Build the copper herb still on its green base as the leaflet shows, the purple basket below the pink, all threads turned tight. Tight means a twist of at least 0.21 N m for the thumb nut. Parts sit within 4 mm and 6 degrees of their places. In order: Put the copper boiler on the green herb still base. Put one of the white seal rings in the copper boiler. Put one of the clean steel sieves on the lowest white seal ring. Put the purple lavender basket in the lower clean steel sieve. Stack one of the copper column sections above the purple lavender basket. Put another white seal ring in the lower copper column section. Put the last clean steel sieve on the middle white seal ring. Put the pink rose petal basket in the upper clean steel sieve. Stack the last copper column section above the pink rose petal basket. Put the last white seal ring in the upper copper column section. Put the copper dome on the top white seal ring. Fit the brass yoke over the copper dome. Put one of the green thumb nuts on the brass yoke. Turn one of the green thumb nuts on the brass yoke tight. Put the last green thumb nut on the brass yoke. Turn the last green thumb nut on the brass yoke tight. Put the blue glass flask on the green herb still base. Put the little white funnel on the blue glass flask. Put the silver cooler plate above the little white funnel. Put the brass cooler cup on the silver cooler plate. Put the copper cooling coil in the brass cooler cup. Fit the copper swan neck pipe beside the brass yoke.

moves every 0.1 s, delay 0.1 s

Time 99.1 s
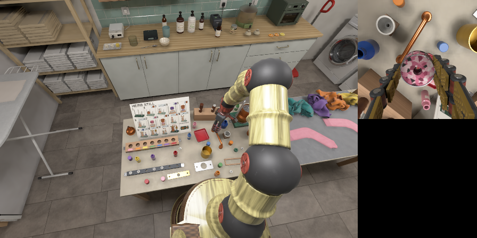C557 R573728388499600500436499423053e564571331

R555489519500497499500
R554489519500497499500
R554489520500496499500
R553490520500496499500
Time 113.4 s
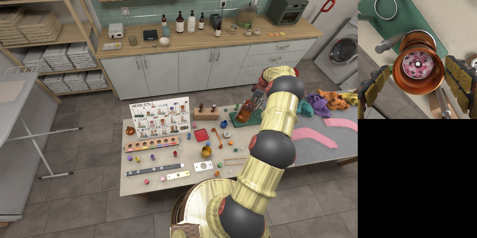C557 R631718427500600500455500411095e590597344

hold
hold
hold
R499488498
R499477497
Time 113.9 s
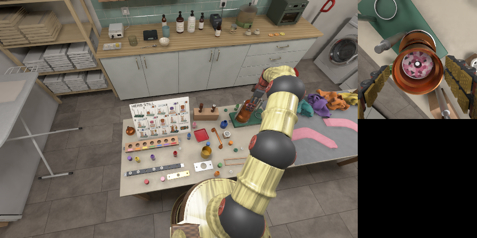C557 R631718427500600500455500411095e590596343

R500466493500499500500
R500464485500498500500
R501472474500497500500
R502486464500496500500
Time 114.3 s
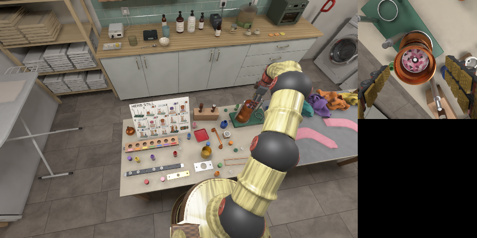C557 R631705423500600501457501410095e589584337

R503505455499494500500
R504516452499494500493
R503524450499494500500
R503525451500494500500
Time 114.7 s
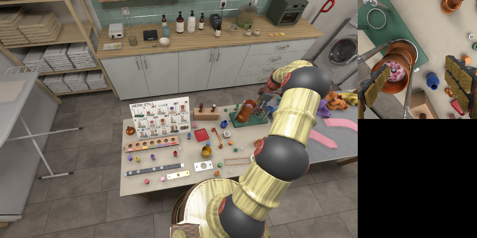C557 R633709405500600501464501407095e591577330

R503527451499494500500
R503529452499494500500
R503531453499494500500
R503531454500494500500
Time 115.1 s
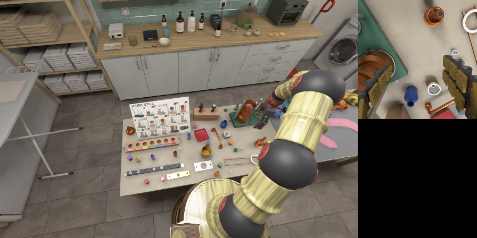C557 R635721386500600500473500404088e594577324

R503531454500494500500
R503530453500494500500
R503530453500494500500
R503531454500494499500
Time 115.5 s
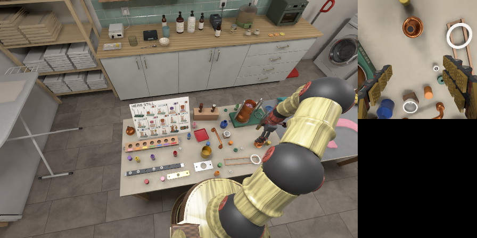C557 R636735367499600501481501402088e600580320

R503531454499495499500
R503531455499495500500
R502531459500495500500
R502530465500495499500
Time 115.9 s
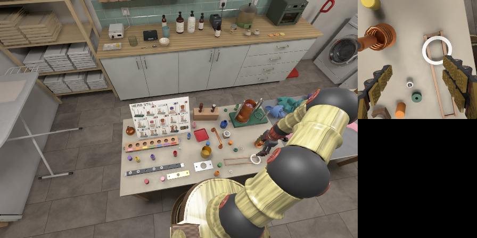C557 R638749349499600500489500401088e608586316

R501526477
R500520490
R499510498500500500500
hold
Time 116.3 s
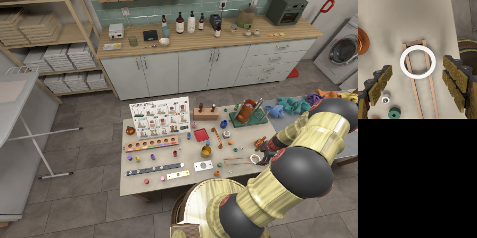C557 R638760342500600500493500400088e611593316

R499498499
hold
R499499498500499500500
R499505498500494499500
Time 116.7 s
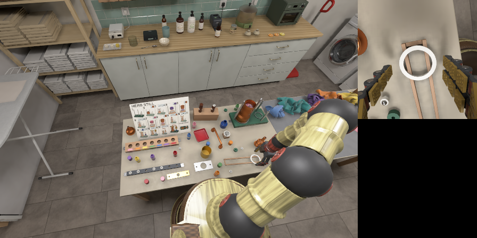C557 R638760341500600500493500400088e611593316

R499512498500490499500
R499514498500492500500
R499510499
R500504500
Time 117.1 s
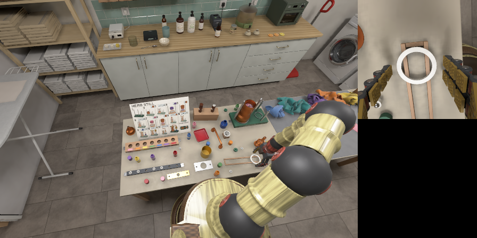C557 R638765341500600500503500400088e613598317

hold
hold
R499498499500500500471
R499498499
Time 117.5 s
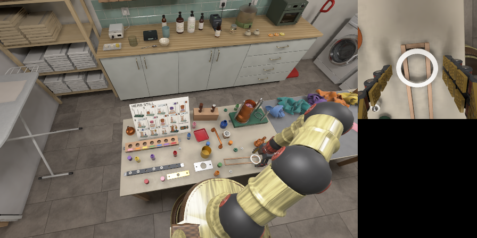C557 R638766341500600500503500400088e613598317

hold
Re503499506
hold
hold
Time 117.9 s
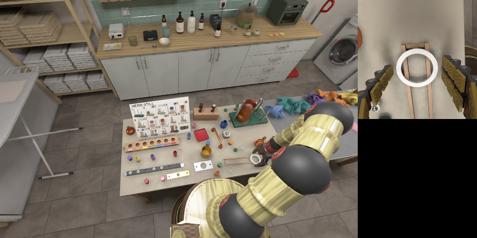C557 R638766341500600500503500400077e613598318

hold
hold
hold
hold
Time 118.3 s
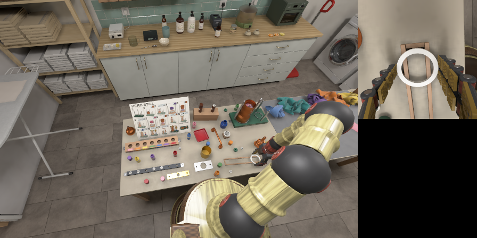C557 R638766341500600500503500400070e613598318

hold
hold
R499489499
R499478502
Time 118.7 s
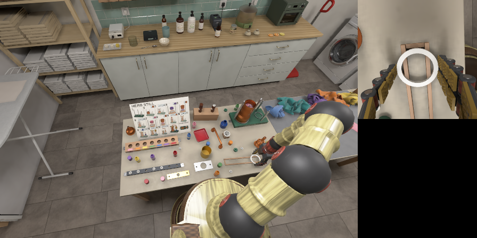C557 R638766341500600500503500400070e613597317

R498465511
R497460521
R496459533
R495463540
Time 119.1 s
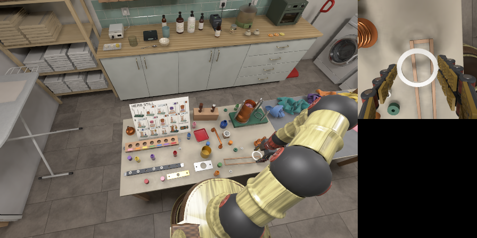C557 R638752347500600500503500400070e607586318

R496464543500499500500
R496465543
R496464543
R495464543
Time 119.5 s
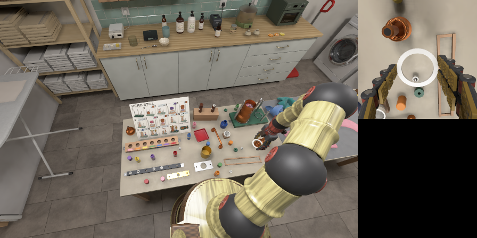C557 R636738365501600500504500400070e599580321

R495465543
R495465543
R495465543
R495466543500499500500
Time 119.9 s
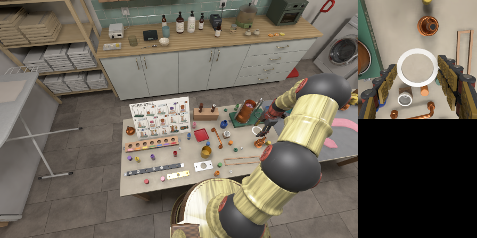C557 R635723383500600500504500400070e594576325

R495467543
R495470543501499500500
R495480546
R495490550
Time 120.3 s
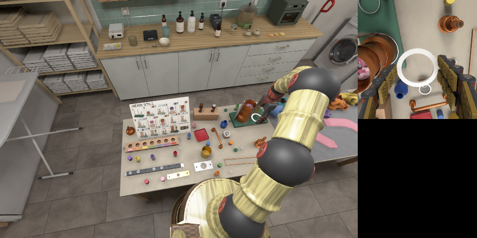C557 R633711401500600500505500400070e590578331

R494497551
R494498548501499500500
R495497536
R496496523
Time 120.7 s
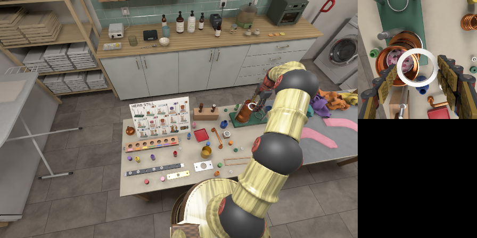C557 R631710421500600499506499400070e589590340

R498496509
hold
hold
hold
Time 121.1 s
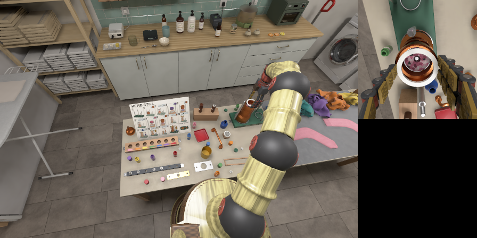C557 R631709426500600500506500400070e589591342

R499502501
R499505501
R499505500
R499503499
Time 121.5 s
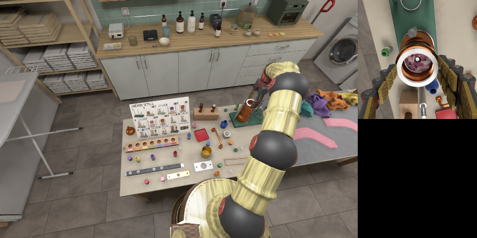C557 R631711427500600500506500400070e589593342

hold
hold
R499498498
hold
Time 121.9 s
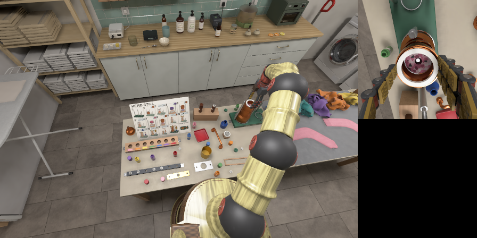C557 R631712427500600500506500400070e590593343

hold
hold
R499498499500500500513
hold
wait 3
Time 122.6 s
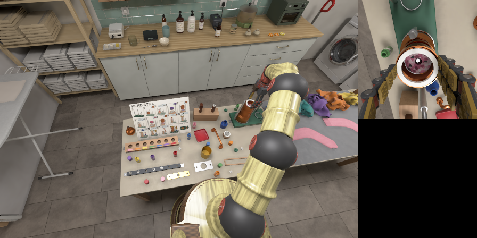C557 R631712427500600500506500400072e590594343

hold
hold
hold
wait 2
R497488498
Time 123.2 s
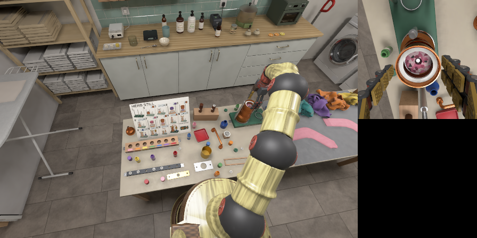C557 R631712427500600500506500400083e590594343

R495478498
R485471497
R473473495
R458481494
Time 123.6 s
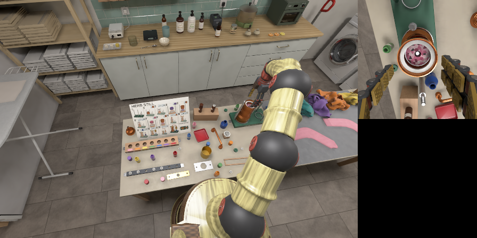C557 R625703426500600501506501400083e585585340

R448491493500500500460
R443497492499500500460
R443498492499500500460
R444497492
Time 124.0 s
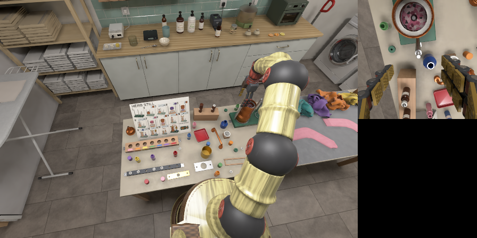C557 R604701424501600500506500400078e574577338

R444498491500500501460
R444497491500500501463
R443497491
R442497492500501500500
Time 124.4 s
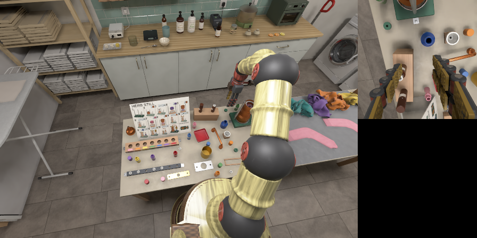C557 R581701421500600500506500400045e563571336

R442498492
R443498492
R444497492
R445497492
